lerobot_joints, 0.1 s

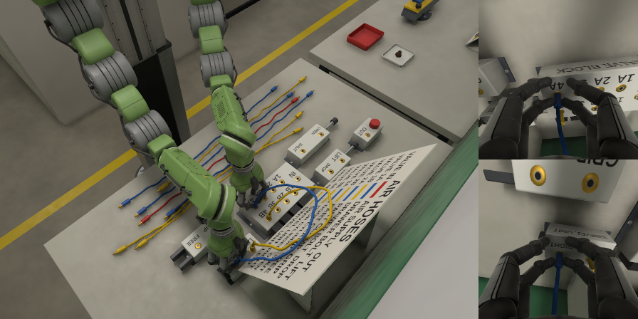R joints 4 43 -1 65 138 117 37, 685 -253 69, 19 -6 -98, -15 98 -9, 22, tips 18 -20 147, 18 18 145, -18 13 144, -18 -12 144. L joints -32 30 25 49 134 117 74, 598 -87 69, 19 1 -98, 13 99 4, 21, tips 18 19 146, 18 -18 146, -18 -13 144, -18 12 144. Torso joints 752. Base. Camera 903 -414 939, -41 38 -83, 69 72 -1
{"right_j1.pos": 3.9, "right_j2.pos": 42.6, "right_j3.pos": -0.6, "right_j4.pos": 64.8, "right_j5.pos": 137.7, "right_j6.pos": 117.1, "right_j7.pos": 36.9, "right_grip.pos": 17, "right_thumb_x.pos": 18.2, "right_thumb_y.pos": -19.7, "right_thumb_z.pos": 146.8, "right_index_x.pos": 18.4, "right_index_y.pos": 18.0, "right_index_z.pos": 145.3, "right_middle_x.pos": -18.4, "right_middle_y.pos": 13.3, "right_middle_z.pos": 144.3, "right_ring_x.pos": -18.4, "right_ring_y.pos": -12.0, "right_ring_z.pos": 143.6, "left_j1.pos": -31.5, "left_j2.pos": 30.2, "left_j3.pos": 25.0, "left_j4.pos": 49.2, "left_j5.pos": 134.5, "left_j6.pos": 116.7, "left_j7.pos": 74.0, "left_grip.pos": 17, "left_thumb_x.pos": 18.4, "left_thumb_y.pos": 19.5, "left_thumb_z.pos": 146.4, "left_index_x.pos": 18.4, "left_index_y.pos": -17.6, "left_index_z.pos": 146.0, "left_middle_x.pos": -18.4, "left_middle_y.pos": -12.8, "left_middle_z.pos": 143.9, "left_ring_x.pos": -18.4, "left_ring_y.pos": 12.3, "left_ring_z.pos": 143.8, "t1.pos": 751.7, "forward.pos": 0.0, "left.pos": 0.0, "turn_left.pos": 0.0}

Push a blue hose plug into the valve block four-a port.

{"right_j1.pos": 3.8, "right_j2.pos": 42.1, "right_j3.pos": -0.7, "right_j4.pos": 65.3, "right_j5.pos": 138.3, "right_j6.pos": 116.1, "right_j7.pos": 37.7, "right_grip.pos": 31, "right_thumb_x.pos": 18.2, "right_thumb_y.pos": -19.9, "right_thumb_z.pos": 146.9, "right_index_x.pos": 18.4, "right_index_y.pos": 34.9, "right_index_z.pos": 150.3, "right_middle_x.pos": -18.4, "right_middle_y.pos": 3.8, "right_middle_z.pos": 140.8, "right_ring_x.pos": -18.4, "right_ring_y.pos": -5.0, "right_ring_z.pos": 141.1, "left_j1.pos": -31.6, "left_j2.pos": 30.1, "left_j3.pos": 24.7, "left_j4.pos": 49.3, "left_j5.pos": 134.7, "left_j6.pos": 116.1, "left_j7.pos": 74.4, "left_grip.pos": 24, "left_thumb_x.pos": 18.4, "left_thumb_y.pos": 19.1, "left_thumb_z.pos": 146.4, "left_index_x.pos": 18.4, "left_index_y.pos": -25.7, "left_index_z.pos": 148.7, "left_middle_x.pos": -18.4, "left_middle_y.pos": -5.3, "left_middle_z.pos": 142.4, "left_ring_x.pos": -18.4, "left_ring_y.pos": 5.8, "left_ring_z.pos": 141.8, "t1.pos": 751.3, "forward.pos": -0.1, "left.pos": 0.0, "turn_left.pos": 0.0}
